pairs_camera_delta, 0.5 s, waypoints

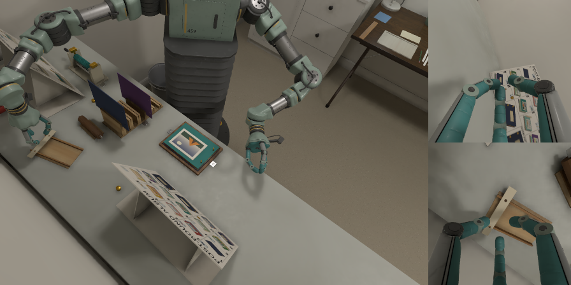R -662 -27 1006, -12 55 82, 93 35 -10, 39, tips 0 -28 147, 24 14 146, -24 14 147. L 167 100 1000, -3 87 -50, 25 -48 -84, 11, tips 0 25 146, 7 -3 146, -7 -3 146. Base. Camera 968, 12 -56 -82

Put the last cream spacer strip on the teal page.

R: position x=-6 y=+26 z=+38 rotation rx=-0.5 ry=+0.3 rz=+0.4 grip=+1 thumb thumb_x=+0 thumb_y=+0 thumb_z=+0 index index_x=+0 index_y=+0 index_z=+1 middle middle_x=+0 middle_y=+0 middle_z=+0 | L: position x=+0 y=+0 z=+0 rotation rx=+0.1 ry=-0.1 rz=+0.0 grip=-2 thumb thumb_x=+0 thumb_y=-1 thumb_z=+0 index index_x=-1 index_y=+0 index_z=-1 middle middle_x=+1 middle_y=+0 middle_z=+0
